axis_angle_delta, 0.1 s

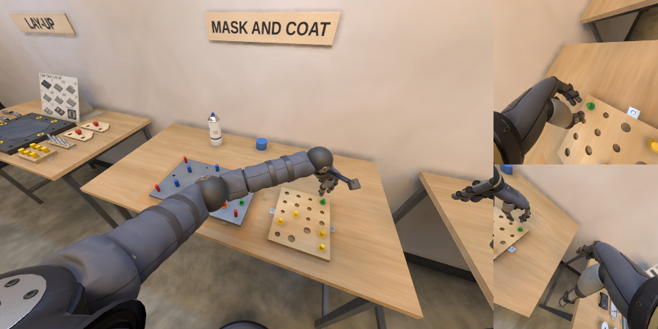R 460 -371 277, 0 0 -100, 100 0 0, 96, tips 15 -12 123, 21 106 124, 4 106 125, -13 107 122, -28 104 102. L 615 -125 96, 0 0 -100, -82 57 0, 18, tips 16 -30 124, 23 -63 125, 6 -64 125, -10 -41 66, -22 -39 59. Base. Head 18 41. Camera 130 24 594, 71 23 -66, 31 -95 0

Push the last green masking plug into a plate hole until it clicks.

right position: 0.0 0.1 0.0
left position: 0.6 -1.4 -3.1; rotation: -0.70 0.01 -0.72 0.7; gripper: 1.9; thumb: 0.0 0.0 0.0; index: 0.0 0.0 0.0; middle: 0.0 -0.1 0.0; ring: 0.0 0.0 0.0; little: 0.0 0.0 -0.1
base: 0.0 0.0 0.0
